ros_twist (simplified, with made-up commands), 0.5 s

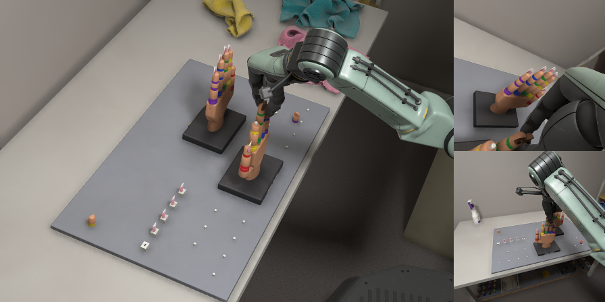R 515 -29 209, -6 -13 -99, 61 -79 7, 3, tips 18 40 148, 22 70 151, 8 54 76, -14 51 67. Base. Camera 524 1120 1154, 3 -73 -69, -98 -14 10

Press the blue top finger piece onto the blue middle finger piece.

twist: {linear: {x: -0.001, y: -0.001, z: -0.001}, angular: {x: 0.00, y: 0.00, z: 0.00}}
gripper: {position: 0.011}
thumb: {thumb_x: 0.001, thumb_y: -0.011, thumb_z: 0.000}
index: {index_x: -0.002, index_y: 0.012, index_z: 0.000}
middle: {middle_x: 0.000, middle_y: 0.000, middle_z: 0.000}
ring: {ring_x: 0.000, ring_y: 0.000, ring_z: 0.000}
cmd_vel: {linear: {x: 0.000, y: 0.000}, angular: {z: 0.000}}
